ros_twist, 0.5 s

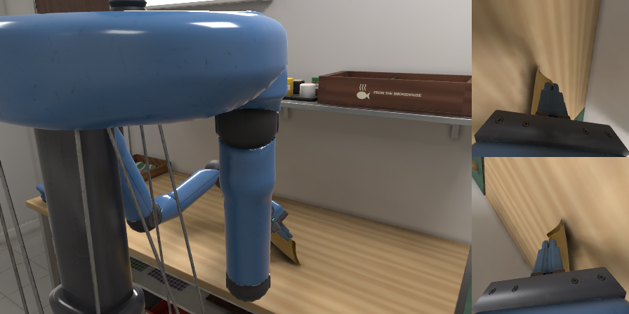R 510 -108 113, 54 -34 -77, -65 42 -63, 3. L 639 90 110, 53 -35 -77, 64 -42 64, 3. Base. Camera -496 -552 724, 81 51 -30, 53 -85 -2

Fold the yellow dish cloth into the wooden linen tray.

right_twist: {linear: {x: -0.086, y: 0.056, z: -0.062}, angular: {x: -0.06, y: -0.08, z: 0.00}}
right_gripper: {position: 0.002}
left_twist: {linear: {x: -0.089, y: 0.059, z: -0.062}, angular: {x: -0.05, y: -0.09, z: 0.00}}
left_gripper: {position: 0.000}
cmd_vel: {linear: {x: 0.000, y: 0.000}, angular: {z: 0.000}}
